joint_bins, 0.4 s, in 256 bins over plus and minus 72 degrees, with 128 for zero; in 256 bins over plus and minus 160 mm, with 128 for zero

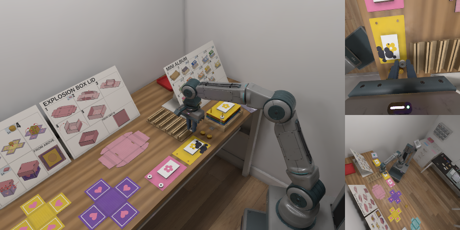R joints 32 24 18 78 -7 79 103, 563 -176 82, 0 0 -100, 90 -45 0, 19. Torso joints 229. Base. Camera 363 725 924, 24 -74 -63, -96 -27 -5

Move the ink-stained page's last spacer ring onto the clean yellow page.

142 129 122 117 130 137 106 35 128 128 128 128
